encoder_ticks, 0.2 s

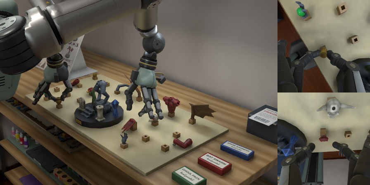R joints 112 20 -132 89 -65 40 -116, 500 -166 89, -34 1 -94, 0 -100 -1, 41, tips 0 -30 145, 23 100 132, 0 29 146, -23 101 131. L joints 111 24 -124 131 -69 -4 -18, 390 164 56, 9 16 -98, 87 -50 0, 10, tips 0 14 144, 23 -88 140, 0 -13 146, -23 -89 140. Torso joints 712. Base. Camera -264 -1044 638, 61 69 -39, 75 -66 0
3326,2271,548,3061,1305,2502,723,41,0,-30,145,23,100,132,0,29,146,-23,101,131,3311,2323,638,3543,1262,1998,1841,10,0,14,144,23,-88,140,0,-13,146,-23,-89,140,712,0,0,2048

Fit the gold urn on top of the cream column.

3326,2272,548,3062,1305,2501,723,41,0,-30,145,23,104,128,0,29,146,-23,103,129,3320,2327,644,3551,1259,2005,1846,0,0,-14,126,23,-81,144,0,32,114,-23,-87,141,712,0,0,2048
